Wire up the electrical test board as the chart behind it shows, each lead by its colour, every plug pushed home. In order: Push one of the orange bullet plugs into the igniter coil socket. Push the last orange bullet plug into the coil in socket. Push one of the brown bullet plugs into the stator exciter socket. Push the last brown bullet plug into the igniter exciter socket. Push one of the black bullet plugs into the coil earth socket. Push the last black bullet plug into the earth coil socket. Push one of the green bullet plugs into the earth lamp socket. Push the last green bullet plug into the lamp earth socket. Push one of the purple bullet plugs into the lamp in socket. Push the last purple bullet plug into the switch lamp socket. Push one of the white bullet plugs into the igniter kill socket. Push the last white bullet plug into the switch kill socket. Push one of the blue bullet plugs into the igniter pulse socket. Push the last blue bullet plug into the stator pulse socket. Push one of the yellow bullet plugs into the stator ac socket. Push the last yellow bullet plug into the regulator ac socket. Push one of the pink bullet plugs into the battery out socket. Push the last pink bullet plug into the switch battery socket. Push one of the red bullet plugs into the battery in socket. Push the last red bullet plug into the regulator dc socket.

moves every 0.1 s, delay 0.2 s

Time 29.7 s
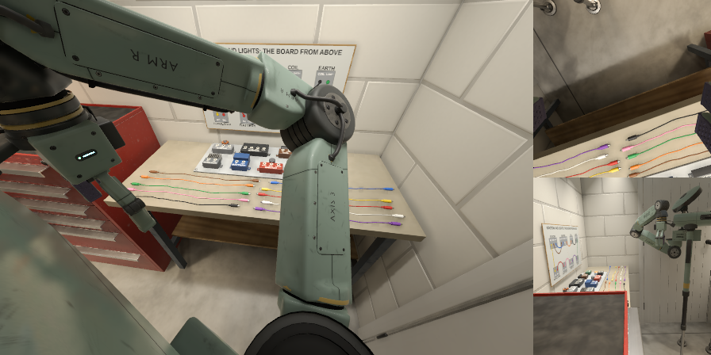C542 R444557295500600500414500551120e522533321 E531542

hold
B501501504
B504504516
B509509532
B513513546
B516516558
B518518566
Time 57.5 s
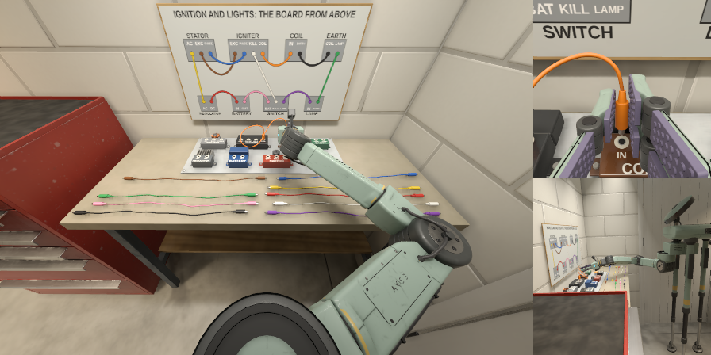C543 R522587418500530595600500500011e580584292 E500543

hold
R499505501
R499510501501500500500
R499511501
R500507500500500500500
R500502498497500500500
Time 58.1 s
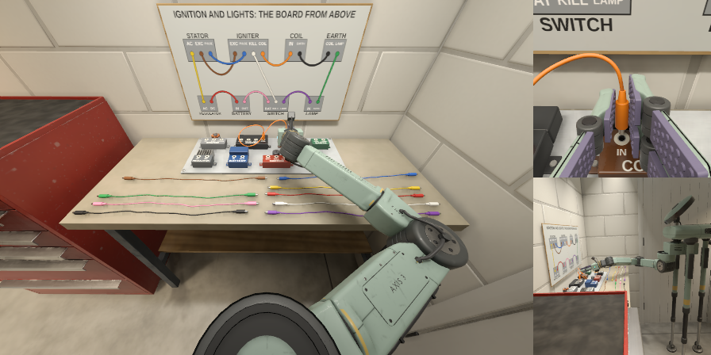C543 R521590418500529596600500500011e580587292 E500543

R500501497493500500500e501482501
R500500495489500500500
R500500494488500500490
R499502496491500500500
R499504498
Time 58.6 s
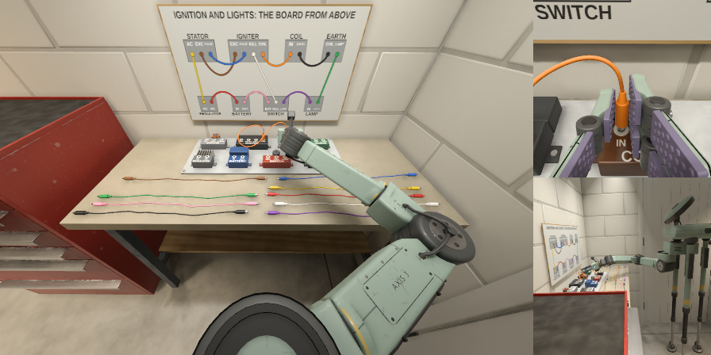C543 R522590416500541591600500500011e580579293 E500543

R500507499
R500511500
R500513500
R500515500
R500512500
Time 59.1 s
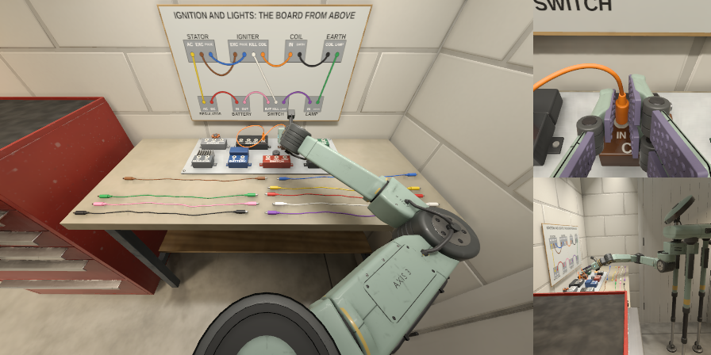C543 R522592416500542591600500500011e580579293 E500543

R500512501
hold
hold
R500506501
R500501501497501500510
R500500501498501500509
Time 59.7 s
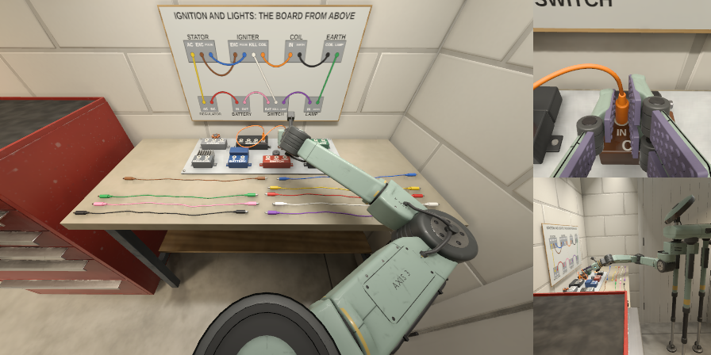C543 R522592416500543591600500500011e580580293 E500543

hold
hold
R500498498
R500490487
R499482476499499499500
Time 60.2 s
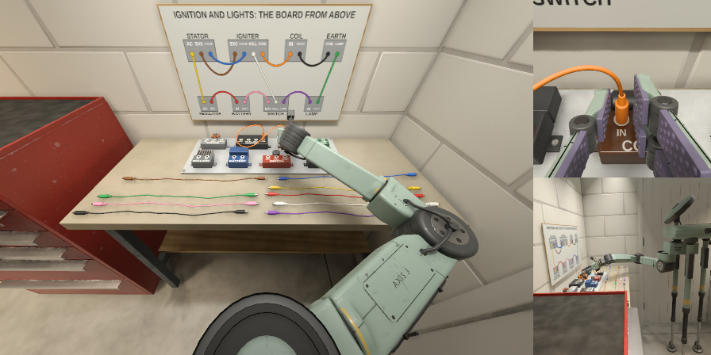C543 R522592416501544590600500499020e580579293 E500543

R498481475495496494500
R497485480491494489500
R495487484489492487500e497458495
R494488486489492487530
R494488486488491488500
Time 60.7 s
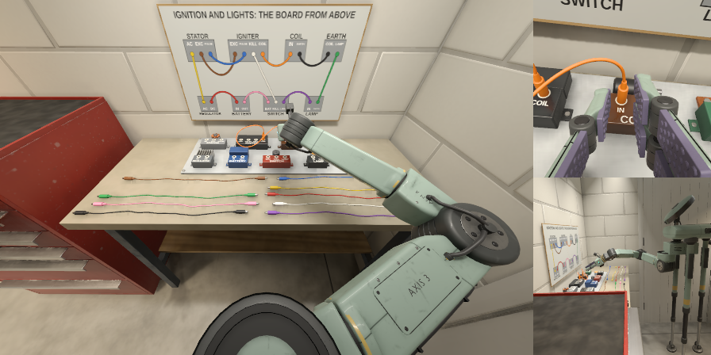C543 R520583405500553585599487508020e581565287 E500543

R492489486488491489500
R491488487489491489500
R490489487489490488500
R489491486489489489500
R489493485489489490500e493492507
